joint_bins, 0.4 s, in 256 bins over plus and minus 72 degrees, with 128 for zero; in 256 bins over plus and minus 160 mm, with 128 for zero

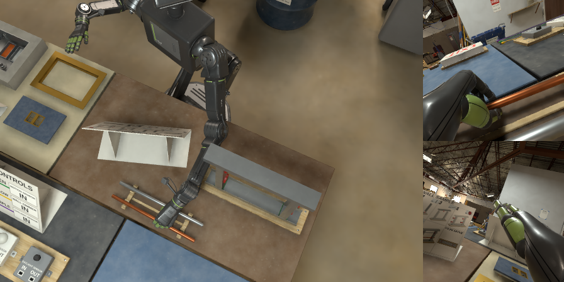R joints -29 32 45 124 122 -60 -46, 331 -302 200, 45 67 -58, 59 27 76, 30, tips 56 104 74, 27 144 97, 4 154 102, -17 145 97, -39 121 88. L joints 36 32 -3 54 59 -38 -14, 670 436 24, 41 -27 -87, -91 -22 -36, 0, tips 15 -33 124, 16 -53 125, 6 -43 68, -9 -40 61, -21 -40 55. Torso joints 421. Base. Camera 732 816 1710, -28 -24 -93, -66 75 0

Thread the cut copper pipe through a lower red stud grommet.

128 128 128 128 128 128 128 78 128 128 128 128 128 128 128 128 128 128 128 128 128 128 128 127 128 128 129 128 127 129 0 128 128 128 128 128 128 128 128 126 128 127 126 127 127 126 128 128 128 128
